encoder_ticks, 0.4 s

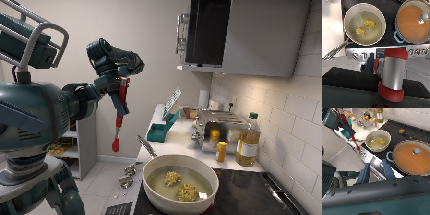R joints 141 74 -107 110 -41 68 -28, 401 -213 369, 30 73 -61, 93 -37 1, 36. L joints 133 30 -91 112 -74 92 85, 392 71 318, 43 1 -90, 4 -100 1, 13. Torso joints 424. Base. Camera 691 -378 470, -34 91 -24, 93 36 6
3655,2887,828,3295,1580,2826,1727,36,3556,2384,1010,3325,1211,3090,3012,13,424,0,0,2048

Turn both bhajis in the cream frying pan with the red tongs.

3656,2887,827,3295,1580,2826,1727,36,3556,2384,1010,3325,1212,3090,3012,8,424,0,0,2048
